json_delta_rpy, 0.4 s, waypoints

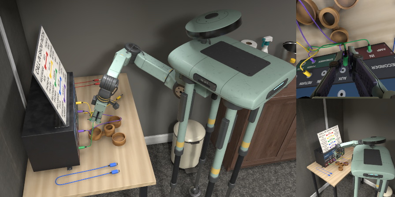R 399 475 153, 24 21 -95, -69 73 -1, 10. Base. Camera -558 1023 1154, 57 -54 -62, -67 -74 3

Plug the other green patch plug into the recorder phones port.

{"arm": {"position": {"x": -5.3, "y": 48.8, "z": -27.8}, "rotation": {"roll": 0.5, "pitch": 0.2, "yaw": 16.3}, "grip": 0.00}}
